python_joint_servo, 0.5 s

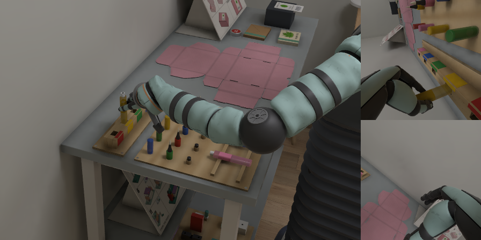R joints 117 76 -70 123 -123 106 -139, 418 -156 424, 0 0 -100, 100 0 0, 81, tips 13 -10 103, 18 89 104, 3 90 105. L joints 34 58 -33 80 105 -33 -93, 615 338 83, 77 13 -63, -17 98 -1, 7, tips 12 -26 105, 13 -53 106, 5 -37 58. Torso joints 269. Base. Camera -19 1213 765, 39 -73 -56, -87 -50 5
right.servo_j([2.033, 1.325, -1.220, 2.149, -2.143, 1.858, -2.429])
right.gripper.move(0.081)
right.move_thumb(0.013, -0.010, 0.103)
right.move_index(0.018, 0.089, 0.104)
right.move_middle(0.003, 0.090, 0.105)
left.servo_j([0.595, 1.016, -0.568, 1.399, 1.839, -0.569, -1.631])
left.gripper.move(0.007)
left.move_thumb(0.012, -0.026, 0.105)
left.move_index(0.013, -0.053, 0.106)
left.move_middle(0.005, -0.037, 0.058)
torso.move(0.269)
base.move(0.000, 0.000, 0.000)

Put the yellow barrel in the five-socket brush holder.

right.servo_j([2.033, 1.324, -1.221, 2.148, -2.144, 1.858, -2.430])
left.servo_j([0.564, 0.978, -0.535, 1.369, 1.871, -0.562, -1.722])
left.gripper.move(0.000)
left.move_thumb(0.014, -0.031, 0.104)
left.move_index(0.014, -0.047, 0.104)
